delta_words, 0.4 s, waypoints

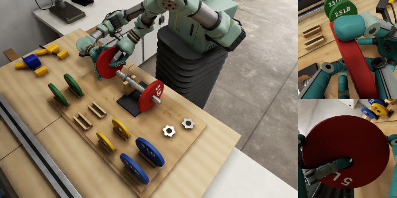R -178 616 661, 71 -11 -70, 8 99 -8, 142, tips 0 -91 141, 77 45 143, -77 44 143. L -176 610 658, -68 61 -40, -64 -23 73, 5, tips 0 12 144, -8 2 138, 5 -10 143. Base. Camera 738, 1 81 59, 100 -1 0

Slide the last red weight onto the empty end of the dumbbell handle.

R right 1 tipaway 0 close 2t500531508i453473509m545473509 L up 1 tipaway 0 open 17t500484491i488509488m519517482 B500500500
